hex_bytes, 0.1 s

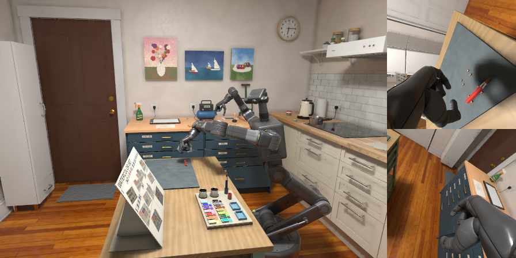R 236 350 2023, 0 100 0, -96 0 27, 32, tips 15 14 124, 15 79 125, 7 44 74, -10 41 66, -22 39 59. L -55 550 1538, 9 84 -54, 99 0 15, 14, tips 17 -27 106, 17 -67 108, 6 -44 74, -10 -40 66, -21 -39 59. Base. Camera 632, 0 23 97, 100 0 0

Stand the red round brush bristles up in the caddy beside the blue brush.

8057FF7FE800800800AB6800800800800800800800800800800800800800800800854809886800800800D96800800800800800800800800800800800800800800800800800800
